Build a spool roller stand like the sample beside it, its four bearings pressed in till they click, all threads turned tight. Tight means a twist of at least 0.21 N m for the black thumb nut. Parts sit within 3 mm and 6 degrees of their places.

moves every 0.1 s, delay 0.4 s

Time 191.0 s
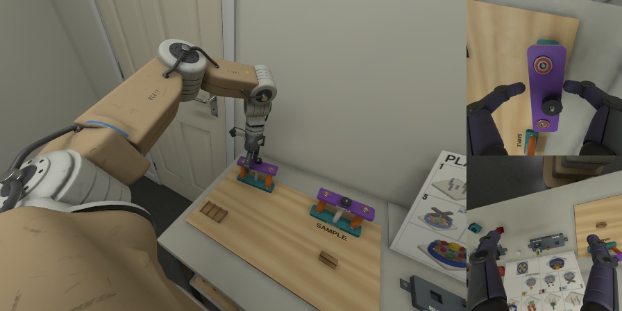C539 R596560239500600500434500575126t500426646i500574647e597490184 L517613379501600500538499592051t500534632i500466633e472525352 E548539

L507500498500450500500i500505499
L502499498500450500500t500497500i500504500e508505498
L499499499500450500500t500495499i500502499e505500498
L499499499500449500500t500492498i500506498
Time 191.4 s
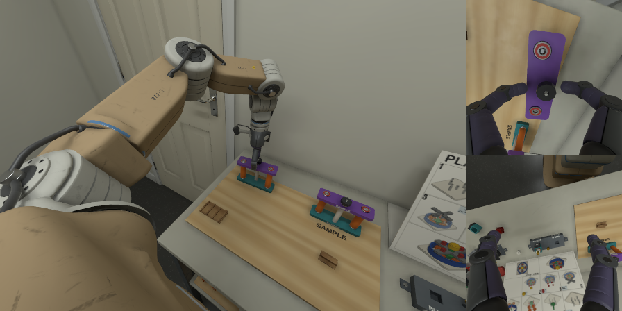C539 R596560239500600500434500575126t500426646i500574647e597490184 L521610379501600500518500598043t500530631i500470631e476524350 E548539

L499498499500449500500t500499499i500503499e503501499
L499499499500448500500t500497499i500508498e502500499
L499498499500448500500t500503501i500498501
L499499498500451499500i500496502e503500499
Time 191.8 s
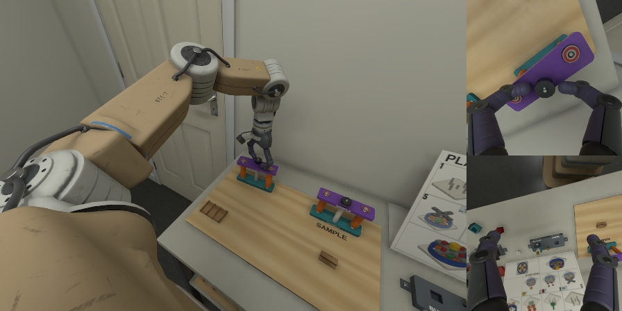C539 R596560239500600500434500575126t500426646i500574647e596490184 L522610379500600500447500585035t500526630i500474630e478526350 E548539

L499499498500469500500i500495502
L499498498500489500500
hold
hold
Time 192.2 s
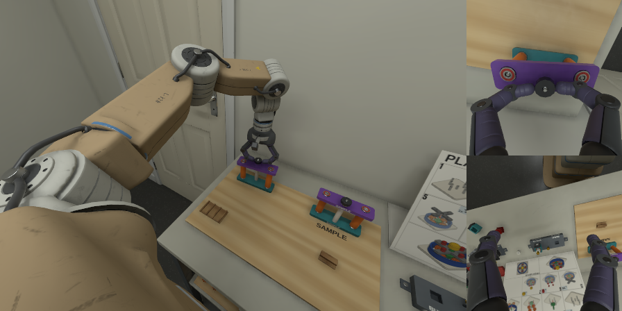C539 R596560239500600500434500575126t500426646i500574647e596490184 L522610379500600500403500525029t500524629i500478629e478527350 E548539

L499499499
L499499500
hold
hold
hold
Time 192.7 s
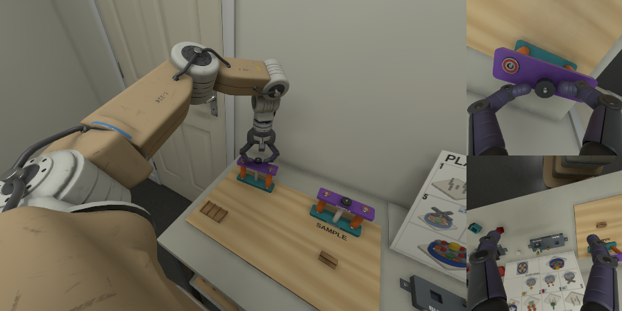C539 R596560239500600500434500575126t500426646i500574647e596490184 L522610379500600500400500507035t500526630i500475631e478526350 E548539

Lt500494500i500505500
hold
Lt500495500i500505500
Lt500502500i500505500
Li500505500
Lt500497498i500507497
